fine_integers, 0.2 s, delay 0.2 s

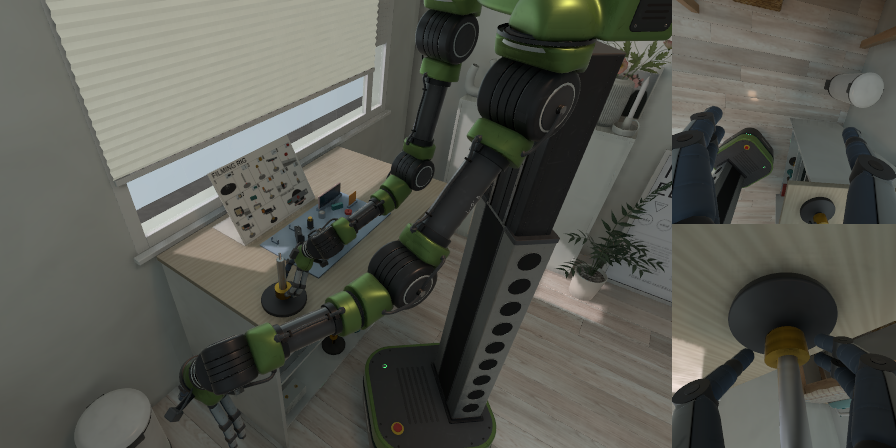R 529 -61 864, 48 15 -86, -24 97 3, 66, tips 0 -42 146, 12 41 146, -12 41 147. L 671 438 1019, 9 3 -100, 79 -61 6, 126, tips 0 75 145, 12 -74 147, -12 -74 147. Base. Camera 465 862 1803, -7 -79 -60, -100 9 1
52890,-6122,86445,-3053,26020,1262,6589,0,-4207,14557,1151,4092,14625,-1151,4093,14653,67142,43759,101933,27993,13866,1535,12610,0,7519,14543,1151,-7409,14653,-1151,-7409,14653,0,0,0

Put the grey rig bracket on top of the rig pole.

48468,-9642,89495,-3987,26335,1203,8592,0,-5506,14557,1152,5392,14625,-1151,5393,14653,67083,43737,101977,27996,13869,1561,12610,0,7520,14542,1151,-7410,14652,-1152,-7410,14652,1,0,-2
